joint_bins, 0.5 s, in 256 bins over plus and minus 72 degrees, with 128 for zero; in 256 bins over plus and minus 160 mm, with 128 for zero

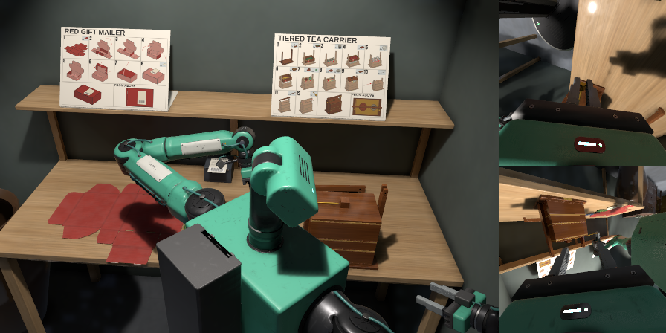R joints 77 84 -90 123 -21 49 -91, 425 -229 987, 0 96 -28, -100 -1 -2, 55. L joints 104 96 -90 137 -65 88 1, 327 353 995, -3 -34 -94, 66 70 -27, 12. Torso joints 568. Base. Camera -415 -506 1868, 54 64 -55, 77 -63 1

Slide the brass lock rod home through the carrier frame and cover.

128 128 128 128 128 128 128 126 127 126 128 128 127 127 129 18 128 128 128 128
